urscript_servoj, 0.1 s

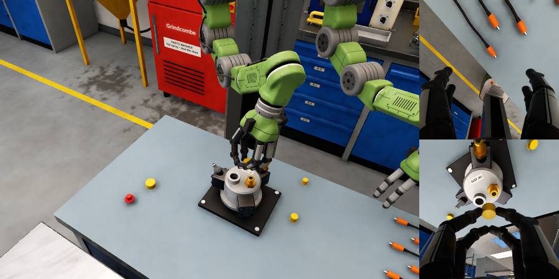R joints -19 3 63 59 85 162 79, 555 -122 1095, 20 -28 -94, 82 58 0, 19, tips 18 -18 146, 18 18 146, -18 6 143, -18 -7 143. L joints 16 11 52 47 126 140 -140, 561 334 987, 0 0 -100, 34 -94 0, 126, tips 18 74 147, 18 -74 147, -18 -74 147, -18 74 147. Torso joints 800. Base. Camera 1096 -208 1684, -73 0 -69, -1 100 1
servoj([-0.3313, 0.0520, 1.1068, 1.0343, 1.4869, 2.8351, 1.3834]) # right
rq_move(216) # right
set_thumb([0.018, -0.018, 0.146]) # right
set_index([0.018, 0.018, 0.146]) # right
set_middle([-0.018, 0.006, 0.143]) # right
set_ring([-0.018, -0.007, 0.143]) # right
servoj([0.2768, 0.1839, 0.9038, 0.8175, 2.2019, 2.4441, -2.4426]) # left
rq_move(0) # left
set_thumb([0.018, 0.074, 0.147]) # left
set_index([0.018, -0.074, 0.147]) # left
set_middle([-0.018, -0.074, 0.147]) # left
set_ring([-0.018, 0.074, 0.147]) # left
set_torso([0.800])
set_base([0.000, 0.000, 0.0000])

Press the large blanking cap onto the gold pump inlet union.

servoj([-0.3526, 0.0578, 1.1118, 1.0181, 1.4742, 2.8503, 1.3915]) # right
rq_move(245) # right
set_thumb([0.018, -0.007, 0.143]) # right
set_index([0.018, 0.003, 0.140]) # right
set_middle([-0.018, 0.003, 0.141]) # right
set_ring([-0.018, -0.004, 0.142]) # right
set_base([0.000, 0.000, 0.0001])
